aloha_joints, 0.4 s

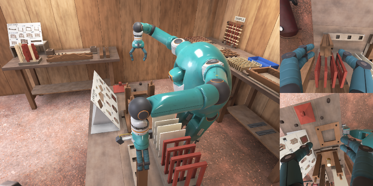R joints 89 90 -46 124 113 -102 -111, 357 -280 292, 0 1 -100, -99 15 0, 73, tips 0 -46 146, 12 45 146, -12 45 146. L joints 95 85 -80 58 -77 91 -95, 516 558 218, 0 -1 -100, 0 -100 1, 63, tips 0 41 145, 12 -40 147, -12 -40 146. Torso joints 456. Base. Camera 599 964 766, -17 -83 -53, -98 20 -1
[1.659, 1.477, -1.399, 1.019, -1.341, 1.586, -1.661, 0.50, 0.000, 0.041, 0.145, 0.012, -0.040, 0.147, -0.012, -0.040, 0.146, 1.547, 1.568, -0.798, 2.171, 1.971, -1.781, -1.929, 0.58, 0.000, -0.046, 0.146, 0.012, 0.045, 0.146, -0.012, 0.045, 0.146, 0.456, 0.000, 0.000, 0.000]

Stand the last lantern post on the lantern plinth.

[1.640, 1.478, -1.400, 1.034, -1.337, 1.566, -1.632, 0.38, 0.000, 0.031, 0.145, 0.012, -0.030, 0.147, -0.012, -0.030, 0.146, 1.548, 1.567, -0.797, 2.171, 1.971, -1.782, -1.929, 0.58, 0.000, -0.046, 0.145, 0.012, 0.045, 0.146, -0.012, 0.045, 0.146, 0.456, 0.000, 0.000, 0.000]
